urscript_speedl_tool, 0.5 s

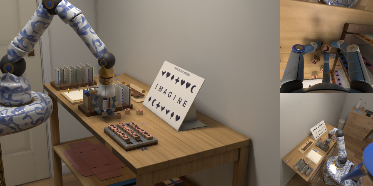R -159 656 1733, -7 99 11, -6 -12 99, 35, tips 0 -25 147, 22 12 147, -22 13 147. Base. Camera 679, 0 31 95, 100 0 0

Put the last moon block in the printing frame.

speedl(in_tool([0.000, 0.000, 0.000, 0.00, 0.00, 0.00]), a=5)
rq_move(215)
set_thumb([0.000, 0.014, 0.000])
set_index([-0.013, -0.005, 0.000])
set_middle([0.013, -0.008, 0.000])
set_base([0.000, 0.000, 0.000])
